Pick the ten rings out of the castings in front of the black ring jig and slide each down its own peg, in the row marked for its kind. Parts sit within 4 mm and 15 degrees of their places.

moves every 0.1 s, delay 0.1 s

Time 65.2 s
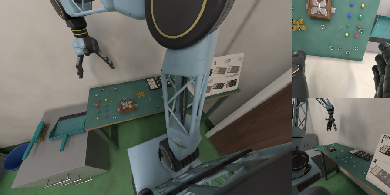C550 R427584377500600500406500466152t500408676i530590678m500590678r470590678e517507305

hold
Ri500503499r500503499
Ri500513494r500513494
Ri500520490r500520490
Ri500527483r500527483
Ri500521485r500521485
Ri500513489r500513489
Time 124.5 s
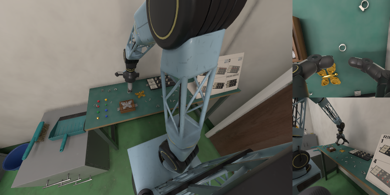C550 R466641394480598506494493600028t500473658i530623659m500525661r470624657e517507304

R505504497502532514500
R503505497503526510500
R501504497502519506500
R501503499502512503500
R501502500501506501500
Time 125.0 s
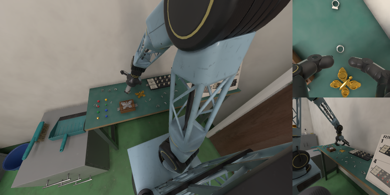C550 R468643394469592523545493589028t500473658i530623659m500525661r470624657e524504296

hold
hold
hold
R494507502500501500500
R489516505500503500500
R488522506500503500500
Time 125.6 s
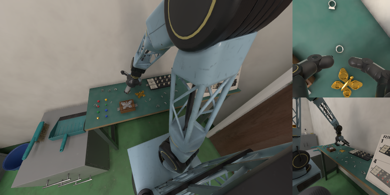C550 R466645394469592524548493587028t500473658i530623659m500525661r470624657e521505299

R491522504500503500500
R495519502
R497516501
R500511500
R500507500
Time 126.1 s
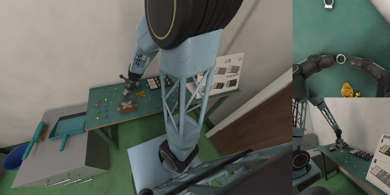C550 R463654396470592525551493586028t500473658i530623659m500525661r470624657e516507306

Rt500501501i500502498m500498499
Rt500503502m500494500
hold
Rt500503502m500495500
Rm500494500
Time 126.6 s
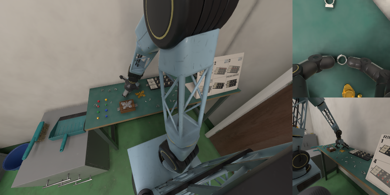C550 R462655396470592525551494586021t500476656i530622660m500520660r470624657e516507307

Rt500502502
Rt500503502m500495500
Rt500503501m500494499
Rt500499501m500498499
Rt500501500i500500499m500497498r500496504
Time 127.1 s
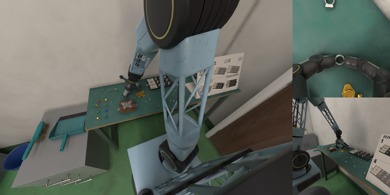C550 R462655396470592525551494586015t500477657i530622660m500515661r470624657e516507307

Ri500498502r500493506
Ri500498502m500496498r500493506
Rt500502501i500499501
Rr500493506
hold
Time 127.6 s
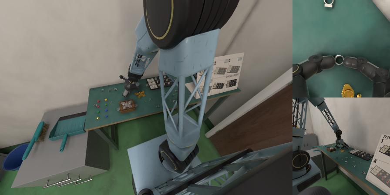C550 R463655396470592525551493586015t500476656i530618663m500514660r470622660e516507306

Ri500499501r500495504
R501502500
R500498500
R500493500
R501486500500500501500
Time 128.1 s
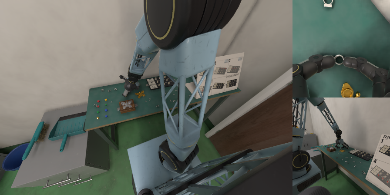C550 R463654396471592526551492586015t500476658i530617663m500514660r470617663e516507305

R507478504500504501500
R516473508500508500500
R527477514500513500500
R538483519500518500500
R546490524500523500500t500503498m500498499
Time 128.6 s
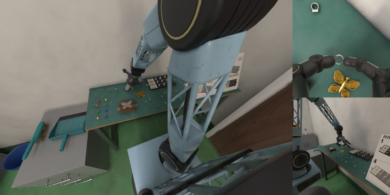C550 R472643400474592530563493577015t500476658i530617664m500514660r470613667e521505298

R551493526500526500500
R554496528500527499500
R555498528500528499500
R555499528500528499500e488503510
R555500529500527499500
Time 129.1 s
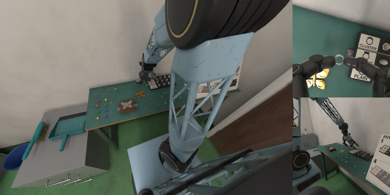C550 R500640414490592538592494539015t500476657i530617664m500514661r470613667e523505298

R554500529501527498500
R555500529501528498500
R554500529501528499500
R553500528500527499500
R548501525500524499500
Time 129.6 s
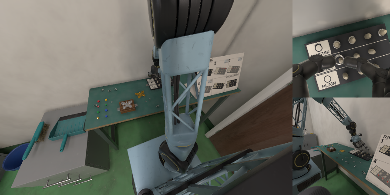C550 R529640429509592538599494490015t500476657i530617664m500514661r470613667e515508308

R539500520500519499500
R527500515501514498500
R517500510501509498500
R507500505
R503500501500501500500
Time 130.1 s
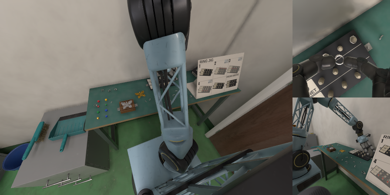C550 R545640437520592534593493463015t500476657i530617664m500514661r470613667e507513319

hold
hold
R502507506
R505513511t500502499r500504497
R505515513i500501499m500498499r500505496
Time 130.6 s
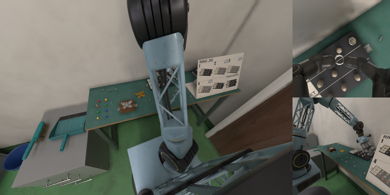C550 R546642438520592534593493463015t500476657i530617664m500514661r470613667e506514321

R504512510t500501500i500502498r500505496
R502511506r500505496
R500511502i500501499
R500510499i500499500r500504496
R501510499i500499500
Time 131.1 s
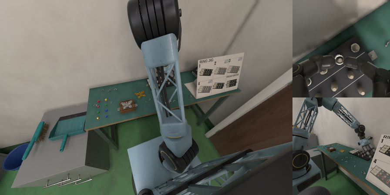C550 R548648442520592533593493463015t500476658i530618662m500514661r470619662e505518328

R500509500i500501499r500502498
R499507500
R500504500r500506495
R500502500m500499500r500504497
Rt500501500r500501499
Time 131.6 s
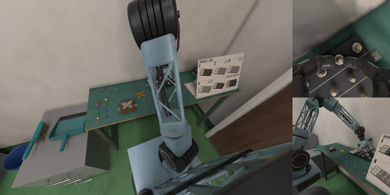C550 R548652442520592534593493463015t500476658i530619661m500514661r470618663e505519331

Rt500499500m500501500r500498501
Rr500498502
Rt500498500r500497503
Rt500497501m500502500r500496503
Rt500495501i500499500m500504500r500499500
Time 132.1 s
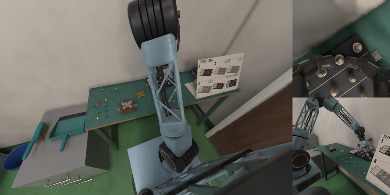C550 R547652442520592534593493463016t500476657i530619661m500515661r470616664e505519331

Rt500494501
Rt500494501r500504497
Rt500495501
Rt500495501r500505496
R500501500
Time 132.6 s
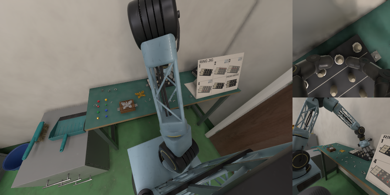C550 R548652442520592534593493463025t500471657i530618661m500519661r470614666e505519331

Rr500502498
hold
Rt500498502
hold
R500497501t500499502r500504497
R500492501r500505496
R500487500t500501501i500501500m500501500
R500484498500501500500t500502499i500503499m500505499r500507494
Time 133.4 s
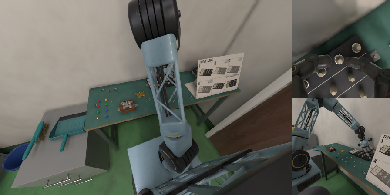C550 R548650442520592534593493463028t500468659i530618661m500519661r470614666e505518330

R503483493499504500500t500502499i500504498r500506495
R508484486499507500500t500503499i500504497r500509492
R513488475498512500500t500503500m500502500r500509492
R518492465497516501500t500503500r500509492
R523495457496520501500i500501499r500508493e506491480
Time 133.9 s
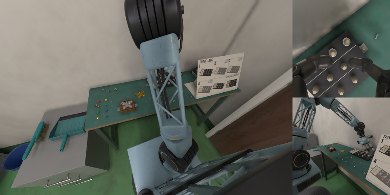C550 R552642434524593529587493451029t500472658i530624658m500524660r470619662e504515320

R527496452496523502500i500501499r500505496e519488480
R530498451495524502500r500503497e522488480
R530499451495524502500e520490483
R531499452495524502500i500502498e519492484
R533499452496524503500e516493486
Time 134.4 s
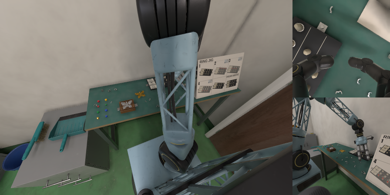C550 R566641408528595512560492420028t500473658i530623658m500524660r470624657e515508309

R535501453496524503500
R535502456496524503500
R534503463497521503500e505499501
R530503471498517503500e502501506
R523503481498512502500
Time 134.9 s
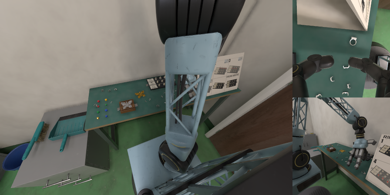C550 R582641387524597498527491404028t500473658i530623659m500524660r470625657e520507306

R516502490499508501500
R508501496499504500500
hold
hold
R503508501
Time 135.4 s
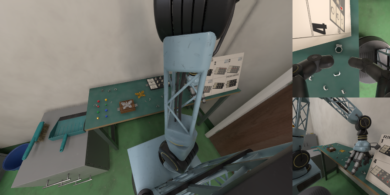C550 R589642381521598493514490402028t500473658i530623659m500524660r470625657e520507309

R505516501
R505521501
R504521500
R503520501
R501516501
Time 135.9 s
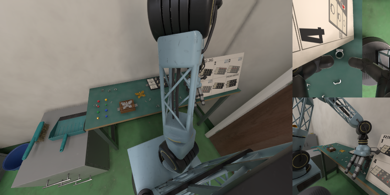C550 R591650381521597493514490402028t500473658i530623659m500524660r470625657e518511318

R500511500
R500507499
hold
R500502499
Rt500503501i500502498m500497500
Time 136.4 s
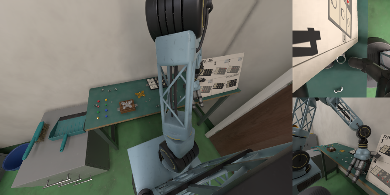C550 R592655382521598493514490401028t500474657i530623659m500524660r470625657e517512322

Rt500504501m500495500
Rm500495500
Rt500503501m500495500
Rt500503501m500495500
Rm500495500
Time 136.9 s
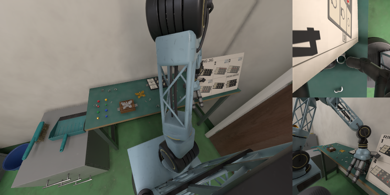C550 R591655382521598494514490401019t500477657i530622660m500519660r470625657e517512322

Rt500503501m500495500
Rt500503500m500499500
Rt500500499i500502498m500498499r500499501
Rt500500499i500499500m500497498r500494505
Ri500498502r500493506
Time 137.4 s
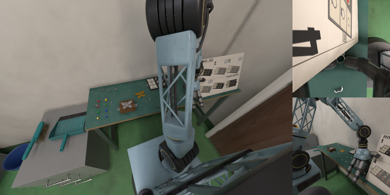C550 R591655382521598493514490401014t500479657i530621660m500516660r470624657e517512322

Ri500498502r500492506
Rr500492506
hold
Ri500499501r500495503
R500499500
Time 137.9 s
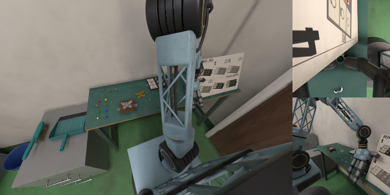C550 R591655382521598493514490401014t500478657i530618663m500515660r470613666e517512322

R500496499
R500491500
R500487500
R496482501500498500500
R489475502499493500500
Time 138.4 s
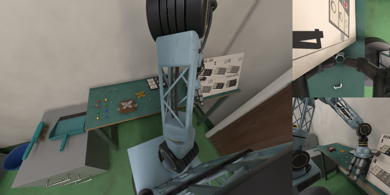C550 R591651381521597493514490402014t500478657i530617664m500515660r470611667e517511319

R478475507499485500500
R468481513499478500500
R461488518498472499500e512492474
R458492522498469499500e514494482
R456495526499468499500e509497490
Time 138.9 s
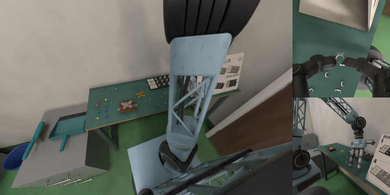C550 R574641389524597500554487417014t500478657i530617664m500515660r470611667e523505302

R454497530499466499500
R452498532499463499500
R452499532499463499500
R453499533499463499500
R453500534499463499500
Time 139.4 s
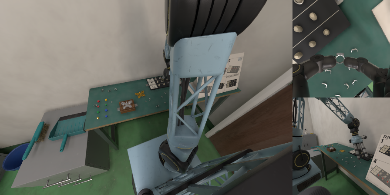C550 R551640405523597512591483463014t500478657i530617664m500515660r470611667e521506303

R455499533500464500500
R461500529501469500500t500502500r500500501
R469500523501475500500
R478500516501483500500
R488499510501489501500
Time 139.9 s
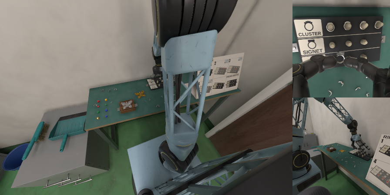C550 R531639420515596522596481518013t500478658i530617664m500515660r470611668e517508309

R495500504
hold
R500500500
hold
hold
R500507503
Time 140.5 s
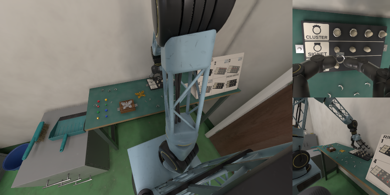C550 R528639422513596524595481524013t500478658i530617664m500515660r470611668e517508310

R499513505m500498500r500500499
R498515505i500501499r500502498
R498513503i500502498m500499500r500504497
R499512502i500503497r500505497
R499511501r500504497
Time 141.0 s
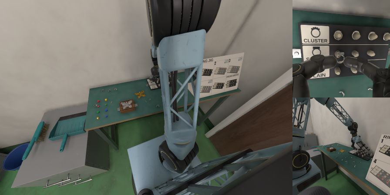C550 R528645424513596524595481524013t500479658i530615665m500515660r470612666e514510315

R500510500i500506495r500503498
R500510500r500503498
R500509500r500503498
R500507500t500501500
R500504500i500505496r500501499
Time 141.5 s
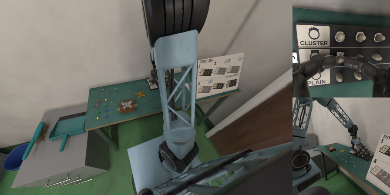C550 R528651424513596524595481524013t500479658i530617664m500515660r470618662e512512318

R500502500i500503497
Rt500500499i500501500m500499500
Rt500499500i500498502m500501500r500500501
hold
Rt500498500m500502500
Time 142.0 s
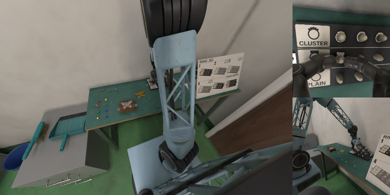C550 R528652424513596524595481524014t500478658i530618662m500515660r470620661e512512318

Rr500499500
Rt500496500m500505501r500501499
Rt500494500m500506501r500503497
Rt500494500m500507501r500505496
Rt500495501m500506501
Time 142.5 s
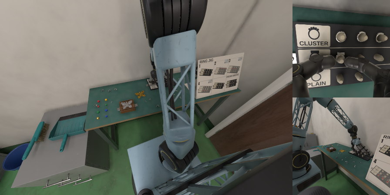C550 R528652424513596524595481524018t500476657i530618663m500517660r470616665e512512318

Rt500496501m500505501
Rm500503501r500501499
Rt500497502
Rr500500499
Rt500500501i500507494m500501500r500507494
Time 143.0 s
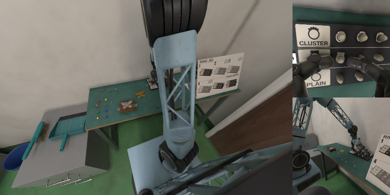C550 R528652424513596524595481524026t500472657i530618663m500522660r470618663e512512318

Rt500501501i500506495m500499500r500507494
R501497500i500504496
R501492500t500501501r500502498
R500487500t500501500i500499500r500499500
R498484500500499499500t500501500i500498501r500499501
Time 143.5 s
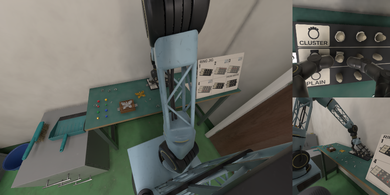C550 R528650424513596524595481524025t500473658i530622659m500522660r470623659e512511317

R493483497499497499500i500500501
R485485492499495500500i500502499m500502500r500502499
R473489486499491500500t500499500i500503498m500503500r500502498
R463493481498487499500i500502498
R455496477498483499500r500503497
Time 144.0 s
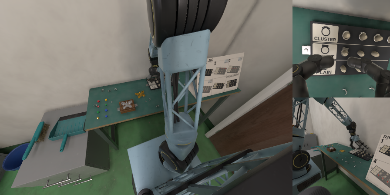C550 R521642421511596524593481531026t500474658i530624658m500523660r470623659e515509310

R450497475498482499500
R449497474498481499500i500504497
R449499474497481499500e505497489
R451499475497482499500i500503497
R451500475498483499500
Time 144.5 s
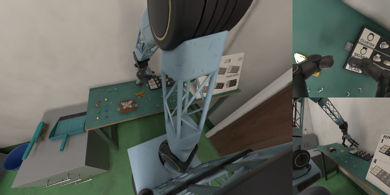C550 R495641408506597524577480561028t500473658i530624657m500524660r470622659e517506302

R451500475498483499500e500499496
R452500475498482499500
R453499476498482499500
R451500475498483499500
R452500476498483499500e494502503
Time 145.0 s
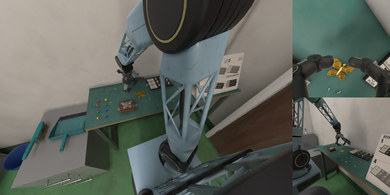C550 R469640395502597522552480583028t500473658i530625656m500524660r470622659e516506299

R452500476498482499500e494502505
R452500476499482499500e491502505
R450500474499482499500e488503505
R449500474499482498500e487504507
R450500474499482498500e486506508
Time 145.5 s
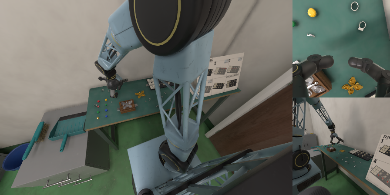C550 R440641381498598520519481596028t500473658i530625656m500524660r470622659e509508302

R450501474499482499500e485506510
R449501474500482499500e483507510
R450502475500482498500e481508512
R454503476500484498500e481509512
R461504480500486499500e484508512
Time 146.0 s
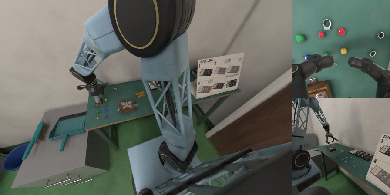C550 R415641368496598519488481597028t500473658i530625656m500524660r470622659e501511306

R472504486500489500500
R482503491500493500500
R491501495e498503506
Re501501505
hold
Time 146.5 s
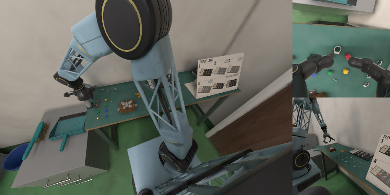C550 R401642361495598519471481594028t500473658i530625656m500524660r470622659e495514311

R500500500
R500501500
R500506500
R500513500500502500500
R500519500500504500500
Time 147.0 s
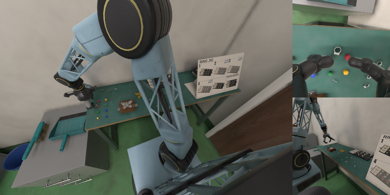C550 R401643361495598519472481594028t500473658i530625656m500524660r470622659e495514311

R500521499
R500519499500502501500e494506509
R501517500
R501511501
R500506500
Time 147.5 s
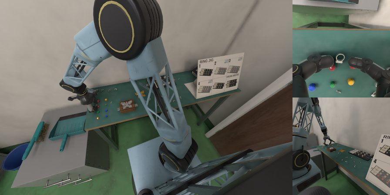C550 R401654361495598519476481595028t500473658i530625656m500524660r470622659e491517315

R500504500t500500501
hold
Rt500502501m500497500r500502498
Rt500504501m500495500
Rt500504501m500495500
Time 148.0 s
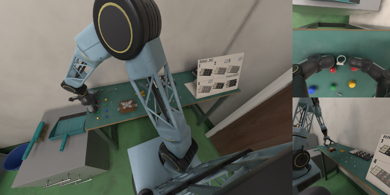C550 R401655361495598518476481595025t500474657i530625656m500523660r470622660e490517316

Rt500504501m500495500r500503497
Rt500503501m500495500
Rt500503501m500495500
Rt500503501m500495500
Rt500504500m500495500
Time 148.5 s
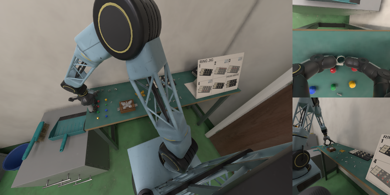C550 R401655361495598518476481595014t500479657i530625656m500516660r470621660e490517316

Rt500499500i500499501m500498499
Rt500500499i500494505m500496497r500501499
Ri500493506r500499501
Rt500502500i500492506m500495497r500498502
Ri500492506m500496498r500498501
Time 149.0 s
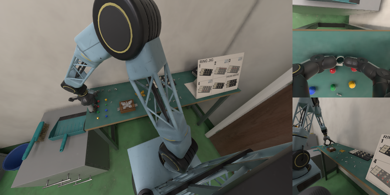C550 R401655361495598518476481595013t500478657i530621660m500515660r470619662e490518316

hold
Ri500495504r500498501
R501501501r500495504
R501498501
R501493501m500495498r500495503
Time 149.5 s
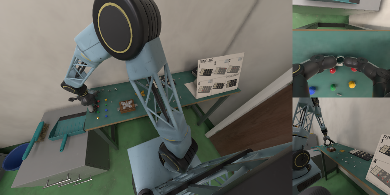C550 R401655361495598518476481595013t500479657i530612667m500515661r470616664e490517316

R500488500r500499501
R503483501500499500500m500496498r500499500
R510476505500497500500
R521474511500493500500
R533479515500489500500
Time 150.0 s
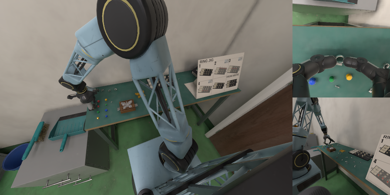C550 R403648362495598519474481595013t500478658i530611668m500514660r470611668e495515313

R542487520499486499500
R548491524499484499500
R551494525500482500500
R553496525500482500500
R553497525500482500500
